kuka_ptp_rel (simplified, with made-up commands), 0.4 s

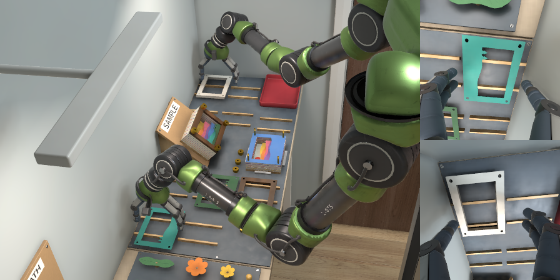R joints 43 42 56 29 -70 133, 608 -645 62, 0 1 -100, -100 -1 0, 113, tips 0 -66 145, 12 65 147, -12 65 147. L joints -21 20 89 -14 -71 -158, 619 44 38, 0 0 -100, 100 1 0, 113, tips 0 65 146, 12 -65 147, -12 -64 147. Torso joints 593. Base. Camera 158 946 1128, 24 -74 -63, -97 -24 -8

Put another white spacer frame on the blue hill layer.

R: PTP_REL {A1 -0.14, A2 3.25, A3 -6.09, A4 0.24, A5 2.35, A6 -1.31}
L: GRIP(112.6)
